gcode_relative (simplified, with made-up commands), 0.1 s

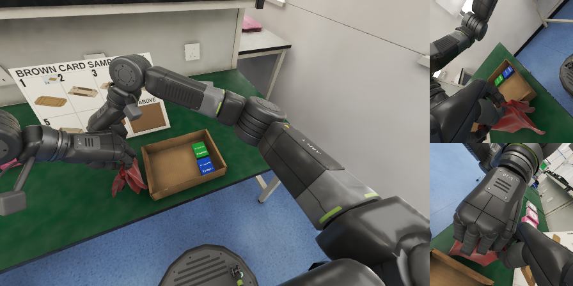R 494 144 157, 0 1 -100, -11 99 1, 0, tips 16 44 122, 23 57 125, 4 56 124, -12 52 122, -28 54 109. L 420 134 158, 20 0 -98, -10 99 -3, 0, tips 15 -45 122, 21 -58 125, 4 -58 125, -13 -54 122, -28 -55 109. Base. Head -17 43. Camera 148 -23 536, 58 -22 -78, -29 -95 5

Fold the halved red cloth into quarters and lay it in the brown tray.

T1 G91 G1 X0.0 Y-4.0 Z-1.8 A0.4 B-0.1 C0.0 S0.0
T2 G91 G1 X1.1 Y-4.2 Z-1.8 A0.5 B0.0 C0.0 S0.0
